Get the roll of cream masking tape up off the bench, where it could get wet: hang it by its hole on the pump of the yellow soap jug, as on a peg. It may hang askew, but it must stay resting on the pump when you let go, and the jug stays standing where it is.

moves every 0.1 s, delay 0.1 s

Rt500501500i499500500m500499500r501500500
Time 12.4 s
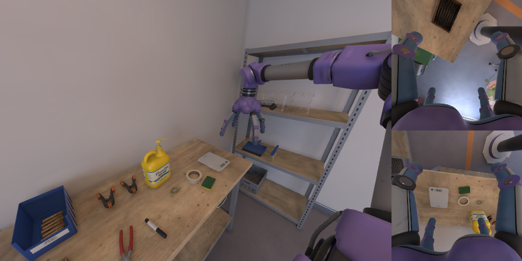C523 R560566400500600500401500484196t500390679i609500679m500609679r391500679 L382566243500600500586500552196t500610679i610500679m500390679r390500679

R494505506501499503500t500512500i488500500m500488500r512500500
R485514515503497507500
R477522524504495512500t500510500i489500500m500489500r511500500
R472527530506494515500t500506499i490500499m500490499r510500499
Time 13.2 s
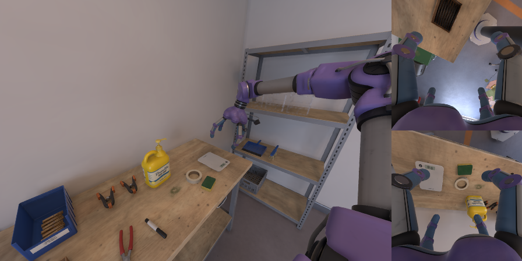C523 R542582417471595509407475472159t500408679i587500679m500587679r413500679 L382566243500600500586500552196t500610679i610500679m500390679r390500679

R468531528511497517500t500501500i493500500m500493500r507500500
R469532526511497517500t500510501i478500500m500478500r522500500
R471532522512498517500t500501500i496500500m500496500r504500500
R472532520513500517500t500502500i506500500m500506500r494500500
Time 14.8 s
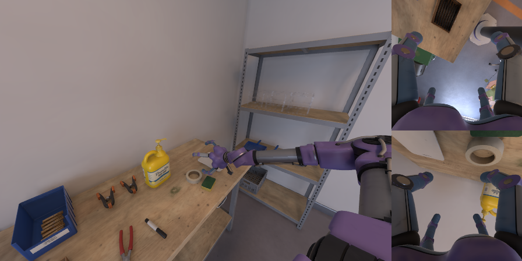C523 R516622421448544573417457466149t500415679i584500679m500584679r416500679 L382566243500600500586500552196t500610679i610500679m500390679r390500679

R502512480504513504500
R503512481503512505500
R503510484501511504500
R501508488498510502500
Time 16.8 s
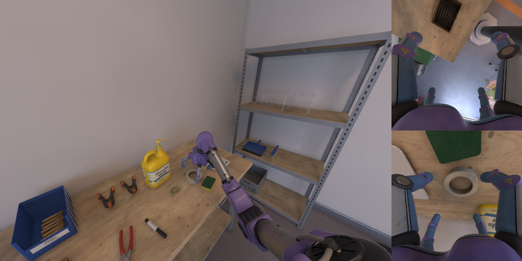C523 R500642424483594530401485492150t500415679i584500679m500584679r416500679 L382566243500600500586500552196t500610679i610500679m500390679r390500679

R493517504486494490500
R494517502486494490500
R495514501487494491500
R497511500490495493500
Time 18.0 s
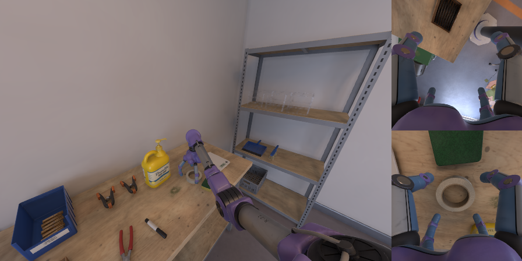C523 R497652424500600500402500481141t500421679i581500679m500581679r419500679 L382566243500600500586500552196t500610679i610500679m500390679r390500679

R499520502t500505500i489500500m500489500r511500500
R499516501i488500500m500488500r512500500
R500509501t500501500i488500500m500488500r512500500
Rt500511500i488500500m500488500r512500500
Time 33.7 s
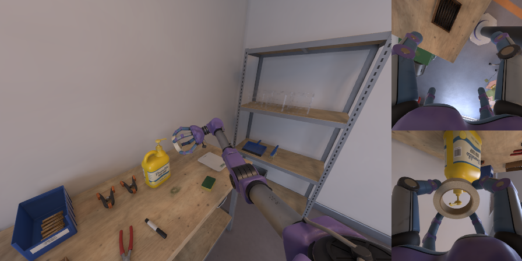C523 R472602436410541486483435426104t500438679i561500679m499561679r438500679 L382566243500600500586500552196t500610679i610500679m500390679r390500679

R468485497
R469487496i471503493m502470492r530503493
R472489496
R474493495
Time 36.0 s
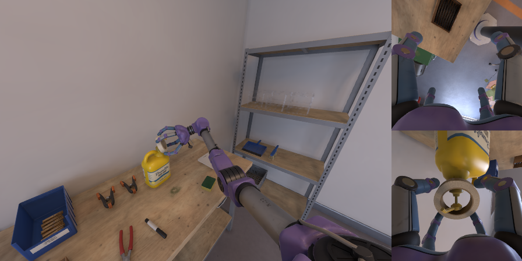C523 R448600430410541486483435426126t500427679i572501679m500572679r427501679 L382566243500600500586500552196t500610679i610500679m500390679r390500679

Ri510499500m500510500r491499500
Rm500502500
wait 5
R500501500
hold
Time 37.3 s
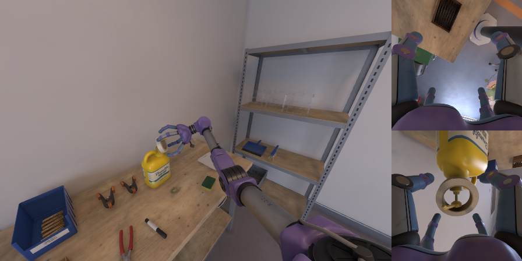C523 R454597432410541486482435426144t500418679i582500679m500582679r418500679 L382566243500600500586500552196t500610679i610500679m500390679r390500679

R545487507
R546489507
R539493506
R530495505
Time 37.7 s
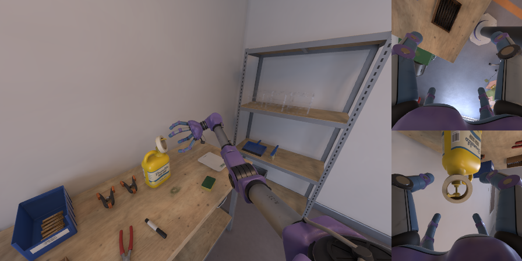C523 R471593434410541486482436426144t500418679i582500679m500582679r418500679 L382566243500600500586500552196t500610679i610500679m500390679r390500679

R518497503
hold
R501500500
hold
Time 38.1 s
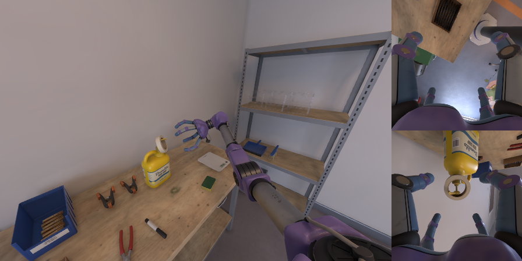C523 R477592435410541486482435426144t500418679i582500679m500582679r418500679 L382566243500600500586500552196t500610679i610500679m500390679r390500679

hold
hold
hold
R500500500
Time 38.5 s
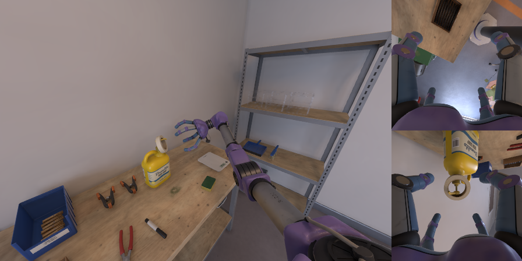C523 R477592435410541486483435426144t500418679i582500679m500582679r418500679 L382566243500600500586500552196t500610679i610500679m500390679r390500679

hold
hold
hold
hold
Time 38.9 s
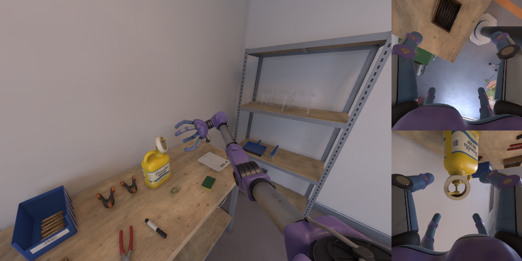C523 R477592435410541486483435426144t500418679i582500679m500582679r418500679 L382566243500600500586500552196t500610679i610500679m500390679r390500679

done
